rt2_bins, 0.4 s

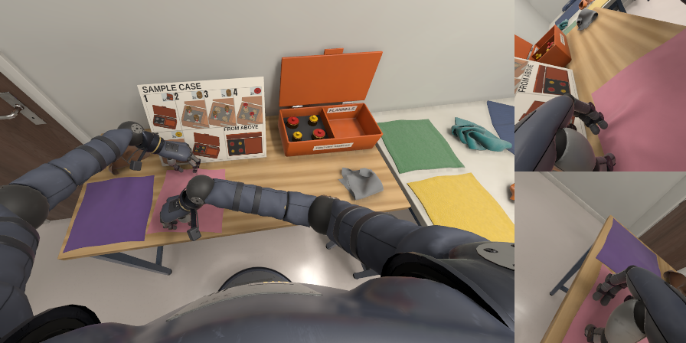R 350 204 886, 0 1 -100, 4 100 1, 34, tips 15 22 124, 24 71 126, 7 71 126, -10 40 66, -21 39 60. L 560 195 885, 0 -3 -100, 3 100 -3, 34, tips 15 -22 124, 23 -71 126, 6 -71 126, -10 -40 66, -22 -39 60. Base. Head -8 58. Camera 118 -9 1526, 52 -7 -85, -14 -99 0

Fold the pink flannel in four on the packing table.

0 129 130 119 126 128 112 165 128 128 128 128 128 128 128 128 128 128 128 128 128 128 128 127 116 119 133 127 113 164 128 128 128 128 128 128 128 128 128 128 128 128 128 128 128 128 128 128 128 128
